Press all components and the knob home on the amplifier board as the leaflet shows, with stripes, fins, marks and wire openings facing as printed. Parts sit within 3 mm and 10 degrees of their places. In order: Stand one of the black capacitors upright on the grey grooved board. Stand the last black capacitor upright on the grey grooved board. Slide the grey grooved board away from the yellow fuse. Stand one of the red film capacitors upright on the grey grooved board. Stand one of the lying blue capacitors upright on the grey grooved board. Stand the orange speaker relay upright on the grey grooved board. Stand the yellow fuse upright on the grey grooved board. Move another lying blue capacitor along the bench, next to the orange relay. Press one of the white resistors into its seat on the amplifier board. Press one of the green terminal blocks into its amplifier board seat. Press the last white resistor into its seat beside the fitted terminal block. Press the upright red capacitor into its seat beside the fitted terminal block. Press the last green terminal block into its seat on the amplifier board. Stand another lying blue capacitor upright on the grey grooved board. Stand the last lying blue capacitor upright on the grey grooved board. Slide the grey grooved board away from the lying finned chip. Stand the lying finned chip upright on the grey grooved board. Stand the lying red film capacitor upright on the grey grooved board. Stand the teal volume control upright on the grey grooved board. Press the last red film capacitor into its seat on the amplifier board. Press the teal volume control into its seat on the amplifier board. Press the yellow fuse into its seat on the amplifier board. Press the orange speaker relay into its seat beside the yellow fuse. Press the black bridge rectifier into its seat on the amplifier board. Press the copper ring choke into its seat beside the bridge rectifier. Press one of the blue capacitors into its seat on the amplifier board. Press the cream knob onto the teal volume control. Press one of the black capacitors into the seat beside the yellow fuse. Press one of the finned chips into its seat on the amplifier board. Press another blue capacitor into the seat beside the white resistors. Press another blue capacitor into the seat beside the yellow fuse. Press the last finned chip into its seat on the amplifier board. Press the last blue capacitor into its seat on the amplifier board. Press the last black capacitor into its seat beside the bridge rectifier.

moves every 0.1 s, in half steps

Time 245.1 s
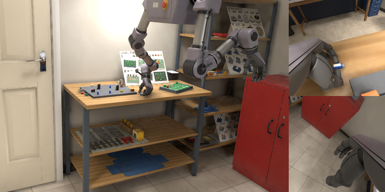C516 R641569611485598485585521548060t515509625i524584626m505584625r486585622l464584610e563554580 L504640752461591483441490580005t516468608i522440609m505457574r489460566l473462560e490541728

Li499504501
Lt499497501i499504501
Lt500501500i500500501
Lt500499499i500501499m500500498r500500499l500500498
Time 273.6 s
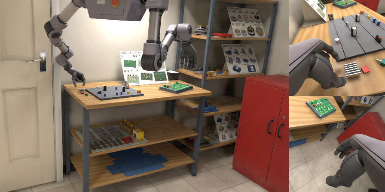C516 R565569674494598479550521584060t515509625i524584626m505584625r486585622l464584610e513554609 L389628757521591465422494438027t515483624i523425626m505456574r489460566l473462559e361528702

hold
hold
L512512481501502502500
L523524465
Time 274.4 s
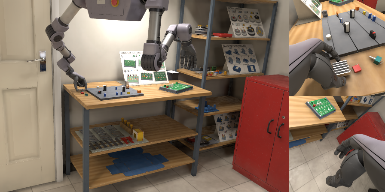C516 R565569674494598479550521584060t515509625i524584626m505584625r486585622l464584610e513554609 L393635751520591465421494439027t515483624i523425626m505456574r489460566l473462559e364533698

L500512500
hold
hold
Lt500498500i500502500
Lt500495500i500505500
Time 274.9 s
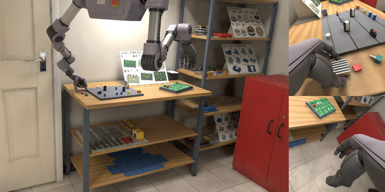C516 R565569674494598479550521584060t515509625i524584626m505584625r486585622l464584610e513554609 L393636751520591465421494439026t515482625i523426626m505456574r489460566l473462559e366534699

Lt500495500
Lt500495500i500505500
Lt500496500i500505500
Lt500496500i500505500
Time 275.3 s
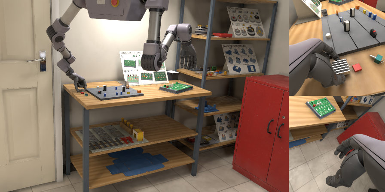C516 R565569674494598479550521584060t515509625i524584626m505584625r486585622l464584610e513554609 L393636751520591465421494439018t515477625i522431626m505456574r489460566l473462559e366534699

Lt500498499i500503499
Lt500491498i499509497m500500499r500499498l500500499
Lt501485496i499515495m500500497r500500497l500500497
Lt502482495i499516495r500500497
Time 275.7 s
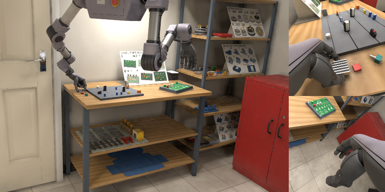C516 R565569674494598479550521584060t515509625i524584626m505584625r486585622l464584610e513554609 L393636751520591465421494439016t514476624i522433625m505456572r489460564l473462557e366534699

Lm500500497r500500497l500500498
Lt503486497i499513497m500500497r500500497l500500498
Lt503492499i500508498m500500497r500500497l500500498
Lt503494499i500507498m500500497r500500497l500500498
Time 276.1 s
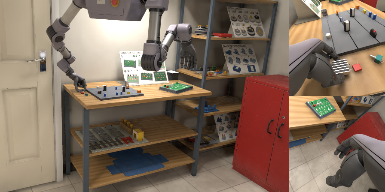C516 R565569674494598479550521584060t515509625i524584626m505584625r486585622l464584610e513554609 L393636751520591465421494439017t515476624i522432625m505456568r489460560l473462555e366534699

Lm500500497r500499497l500499498
Lm500500497l500499498
Lt501492499m500500497r500499499
hold
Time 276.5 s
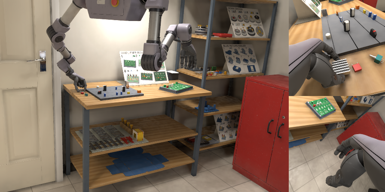C516 R565569674494598479550521584060t515509625i524584626m505584625r486585622l464584610e513554609 L393636751520591465421494439017t515476624i522432625m505456564r488459557l473462552e366534699

Lm500499499r500499499l500499499
hold
hold
L500492500
L500484500
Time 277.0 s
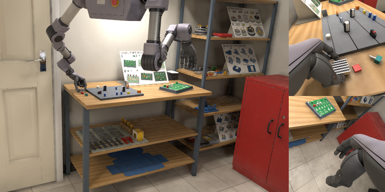C516 R565569674494598479550521584060t515509625i524584626m505584625r486585622l464584610e513554609 L393635751520591465421494439017t515476625i522432625m505455564r488458557l472461552e365533699

L500472500
L500460500
L496450500501500502500
L493448500500500504500t501491498r500499500
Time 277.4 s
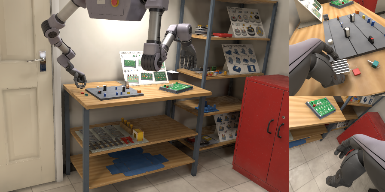C516 R565569674494598479550521584060t515509625i524584626m505584625r486585622l464584610e513554609 L393626751519592465421493439017t515476624i522432625m505455564r488458557l472461552e358527697

L487466501500500512500l500499500
L477490504501498521500t502490498i499510498m500500499
L469506507505496527500t502492498i499508498r500500499l500499499
L462508511508496533500
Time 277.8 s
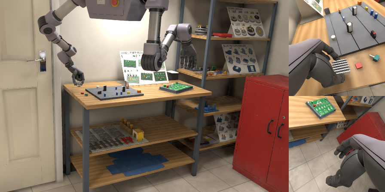C516 R565569674494598479550521584060t515509625i524584626m505584625r486585622l464584610e513554609 L387624752505594467424482437017t515476624i522432625m505455563r488457556l472460551e353521695

L460508519512494539500t502490498i499510498
L461504528517494544500t502488497i499512497
L469498537524494544500t502486497i499513497
L475490545528494544500t502485497i499515496
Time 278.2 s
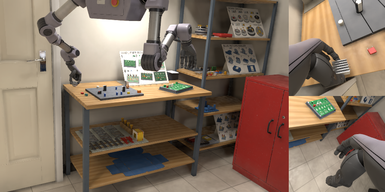C516 R565569674494598479550521584060t515509625i524584626m505584625r486585622l464584610e513554609 L378625759477595478435469431017t515475624i522432626m505455563r488457556l472459551e354524690

L490482550533494543500t503483496i499517495
L505476551538494540500
L525470553541498534500
L542464552543502530500
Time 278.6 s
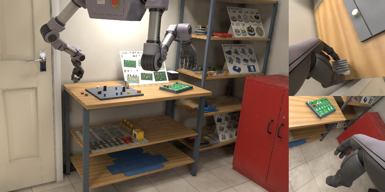C516 R565569674494598479550521584060t515509625i524584626m505584625r486585622l464584610e513554609 L379619771453588501445472421016t515475624i522432626m505455563r488457556l472459551e361532684

L562460549544506527500
L577462543547508523500
L596462536546512519500
L612466529544516516500
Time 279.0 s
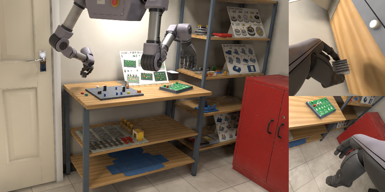C516 R565569674494598479550521584060t515509625i524584626m505584625r486585622l464584610e513554609 L395610780442575531443489418016t515475624i522432626m505455563r488457556l472459551e377544677

L629470521542520512500
L638476513541524510500
L635486501535526507500
L629496493529526506500
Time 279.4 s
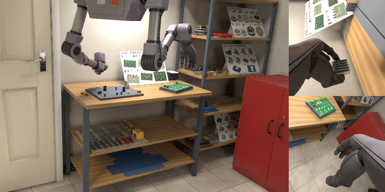C516 R565569674494598479550521584060t515509625i524584626m505584625r486585622l464584610e513554609 L423605784444559558431505428016t515475624i522432626m505455563r488457556l472459551e396552672

L617504489524524505500
L600508487518522503500
L579514488514520501500
L559520490509516499500
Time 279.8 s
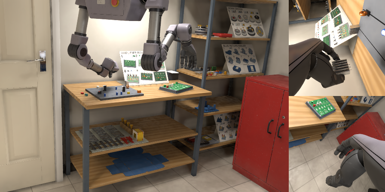C516 R565569674494598479550521584060t515509625i524584626m505584625r486585622l464584610e513554609 L442606782451549572422512439016t515475624i522432626m505455563r488457556l472459551e405554671

L537532492504510500500
L520540495
L506540499
L500532500
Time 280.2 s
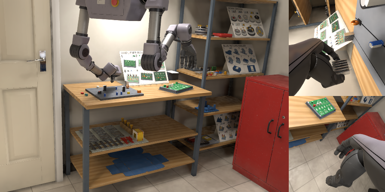C516 R565569674494598479550521584060t515509625i524584626m505584625r486585622l464584610e513554609 L446613782453548574420513442016t515475624i522432626m505455563r488457556l472459551e408555674

L500518500t503486497i499514496
Lt502491498i499509497
Lt502493499i499507498
hold
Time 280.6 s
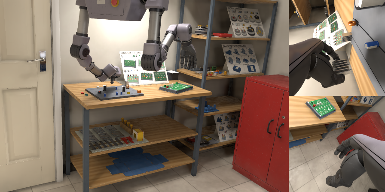C516 R565569674494598479550521584060t515509625i524584626m505584625r486585622l464584610e513554609 L446615782454548574420513442017t515476624i522432625m505455563r488457556l472459551e408555675

L498504501r500500501l500501501
L498520501503500498500
L498538501504500495500
L497544499504500495500
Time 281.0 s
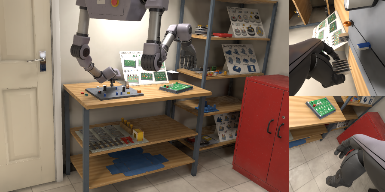C516 R565569674494598479550521584060t515509625i524584626m505584625r486585622l464584610e513554609 L446620782454547575420516442017t515476624i522432625m505455563r488457556l472460551e408555677

L498538501t501490498i499509498
L500530500500500500500t502489497i499511497
L501520502t502487497i499513497r500500499l500499499
L500514500t502489497i499511497
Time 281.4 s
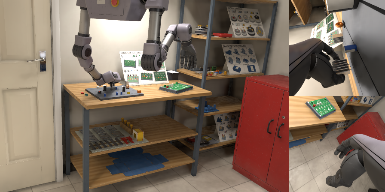C516 R565569674494598479550521584060t515509625i524584626m505584625r486585622l464584610e513554609 L446626782454547576420516442017t515475624i522432626m505455563r488457556l472460551e410555682

L500508500t501493499i499507499
L500504500i499507498
L500504500r500500501l500500501
hold
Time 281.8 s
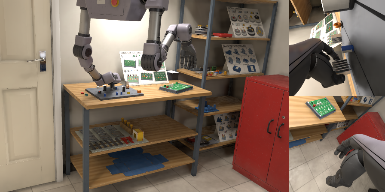C516 R565569674494598479550521584060t515509625i524584626m505584625r486585622l464584610e513554609 L446627782454547576420516442018t515476624i522432625m505455563r488457556l472459551e410555682

L500502500
L500502500
L500502500
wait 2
L500502500
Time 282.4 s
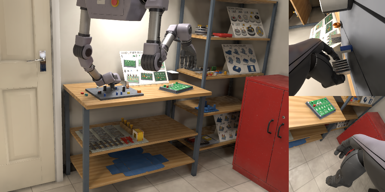C516 R565569674494598479550521584060t515509625i524584626m505584625r486585622l464584610e513554609 L446627782454547576420516442018t515476624i522432625m505455563r488457557l472459552e410555683

L500506500
L500506500
L500506500
hold
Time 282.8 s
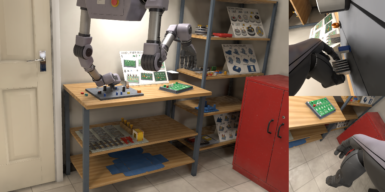C516 R565569674494598479550521584060t515509625i524584626m505584625r486585622l464584610e513554609 L446629782455547576420516442018t515476624i522432625m505455563r488457557l472459552e411555684

Lt501494499i499505499m500500501
Lt501498500i500502500m500500501
Lt500501500i500499500m500500499
Lm500500499
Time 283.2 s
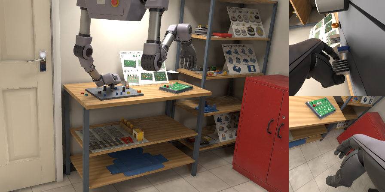C516 R565569674494598479550521584060t515509625i524584626m505584625r486585622l464584610e513554609 L446629782454547576420516442018t515477625i522431626m505455564r488457557l472459552e411555684

Lt500501500i500499500
Lt500501500
Lt500503500i500497500
Lt501505500i501495500m500501504r500501503l500501502
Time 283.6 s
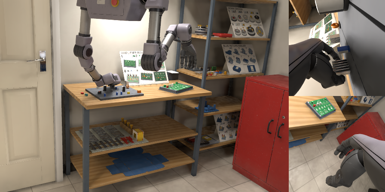C516 R565569674494598479550521584060t515509625i524584626m505584625r486585622l464584610e513554609 L446629782455547576420516442021t515478625i523429626m505455563r488457557l472459552e411555684

Lm500501506r500501505l500501504
Lt500503500m500500506r500501505l500501504
Li500499500m500500506r500501505l500501504
Lm500500505r500501504l500501503
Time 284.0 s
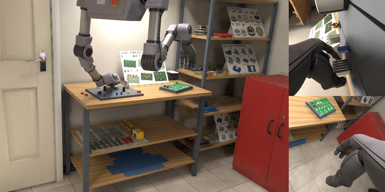C516 R565569674494598479550521584060t515509625i524584626m505584625r486585622l464584610e513554609 L446629782455547576420516442027t515483625i523425626m505456570r489459562l473461556e411555684

Lm500500504r500501503l500502503
Lr500501502
hold
Lm500500501
hold
L500498500
L501484495
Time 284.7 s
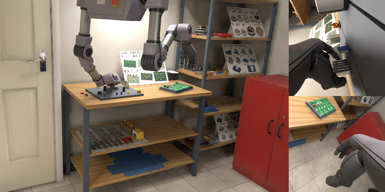C516 R565569674494598479550521584060t515509625i524584626m505584625r486585622l464584610e513554609 L446629782455547576420516442027t515483625i523425626m505456574r489460566l473463559e411555684

L504466488t500498500i500502500
L506448483t500494500i499505500
L507434484
L504440491t500495500i499505500
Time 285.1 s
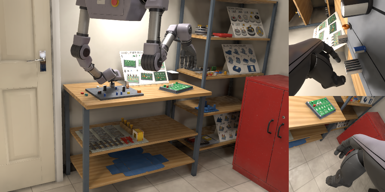C516 R565569674494598479550521584060t515509625i524584626m505584625r486585622l464584610e513554609 L447620779455547575420516442022t515480625i523428626m505456574r489460566l473463559e408555675

L499456494501498497500t500499500i500502500
L480466491496492486500t500493498i499508498m500500499r500500499l500500499
L461476481489484474500t500498500i500501500m500501500r500500501l500500501
L443498471485474460500t500496499i499505499m500500499r500499500l500499500
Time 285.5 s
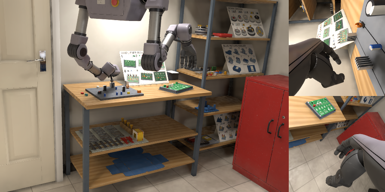C516 R565569674494598479550521584060t515509625i524584626m505584625r486585622l464584610e513554609 L444611776456555571426521437013t515473624i522435625m505456574r489460566l473463559e405553668

L431516462483466447500t500502501i500497501m500500501r500500501l500500501
L419528453479458438500t500501500
L407530446478452432500
L404528441477448430500i500499500
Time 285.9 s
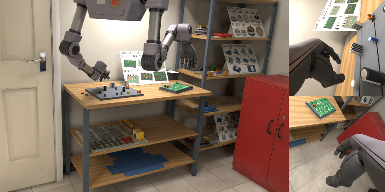C516 R565569674494598479550521584060t515509625i524584626m505584625r486585622l464584610e513554609 L428617766469581550460537416015t515475624i522432626m505457575r489460567l473463560e394549661

L409524440478444432500
L410520439479440433500
L411518437481436432500
L413516436480436435500
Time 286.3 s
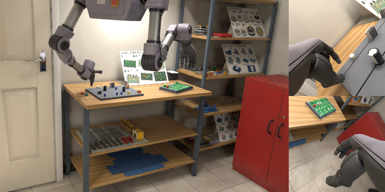C516 R565569674494598479550521584060t515509625i524584626m505584625r486585622l464584610e513554609 L410622752498596530517529406015t515475624i522432626m505457575r489460567l473463560e382542653

L418512437480436440500
L425510440483436447500
L435510446486442457500
L450512455488452465500
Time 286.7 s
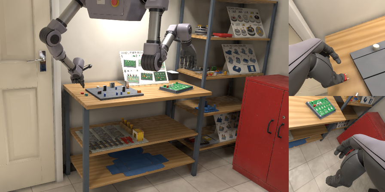C516 R565569674494598479550521584060t515509625i524584626m505584625r486585622l464584610e513554609 L396624739525594524563503422015t515475624i522432626m505456575r489460567l473463560e372533648

L463516466490464476500
L479520480494478485500
L490518492
L499510498
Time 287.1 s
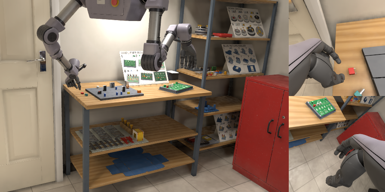C516 R565569674494598479550521584060t515509625i524584626m505584625r486585622l464584610e513554609 L391627734533591525575490435015t515475624i522432626m505457575r489460567l473463560e371531647

L500504500
hold
hold
L515512514
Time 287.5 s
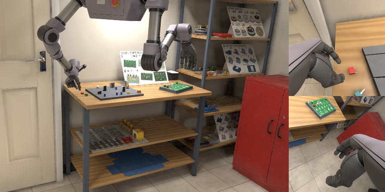C516 R565569674494598479550521584060t515509625i524584626m505584625r486585622l464584610e513554609 L391628734533591525575491435015t515475624i522432626m505456575r489460567l473463560e371532647

L528524528500504500500
L531532528
L517530518
L506524506
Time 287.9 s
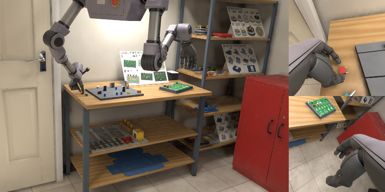C516 R565569674494598479550521584060t515509625i524584626m505584625r486585622l464584610e513554609 L396634739533591524574491433015t515475624i522432626m505457575r489460567l473463560e377538651

L501518502
L500512500
hold
hold
hold
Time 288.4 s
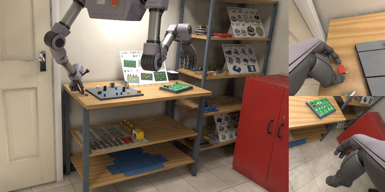C516 R565569674494598479550521584060t515509625i524584626m505584625r486585622l464584610e513554609 L396636739533591524574491433015t515475624i522433625m505457575r489460567l473463560e378539652

Lt500498500i500502500
Lt500496500i500503500
hold
Lt500497500i500504500
Lt500497500i500504500
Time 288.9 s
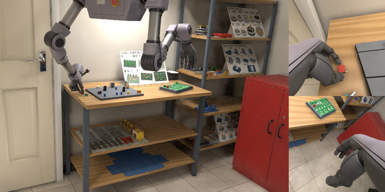C516 R565569674494598479550521584060t515509625i524584626m505584625r486585622l464584610e513554609 L396636739533591524574491433011t515471624i522434625m505457575r489460567l473463560e378539652

Lt500497500i500504500
Lt500497500i500505500
Lt500497501i500505500
Lt500499501i500504500
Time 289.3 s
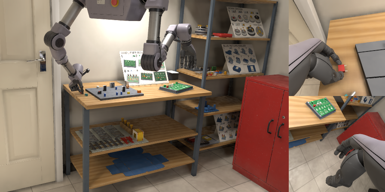C516 R565569674494598479550521584060t515509625i524584626m505584625r486585622l464584610e513554609 L396636739533591525574491433007t515468624i522437626m505457575r489460567l473463560e378539652

Lt501497499i500505498m500500499r500500499l500500499
Lt501495498i500507498m500500497r500500497l500500497
Lt500493498i499508498
Lm500500497r500500497l500500497
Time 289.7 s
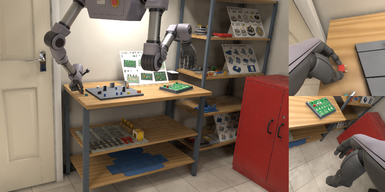C516 R565569674494598479550521584060t515509625i524584626m505584625r486585622l464584610e513554609 L396636739533591524574491433006t515468624i522438626m505456573r489460565l473463558e378539652

Lt501493498m500500497r500500497l500500498
Lm500500497r500500497l500499498
hold
Lm500500497r500499498l500499499
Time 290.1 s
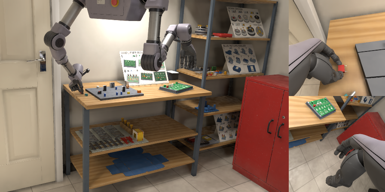C516 R565569674494598479550521584060t515509625i524584626m505584625r486585622l464584610e513554609 L396636739533591525574491433005t514467624i522438626m505456569r489460561l473462555e378539652

L502500496
L502494496
L502482499t502495499r500499499l500499499
L500468500r500499500
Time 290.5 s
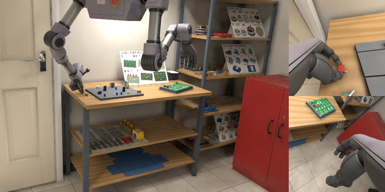C516 R565569674494598479550521584060t515509625i524584626m505584625r486585622l464584610e513554609 L396634739533591524574491433005t514467624i522438626m505456567r488459559l473461554e378538651

L500454504501506506500i500506498m500500501r500500501
L502444511505516516500l500501501
L502444520509528527500
L505458527512540539500
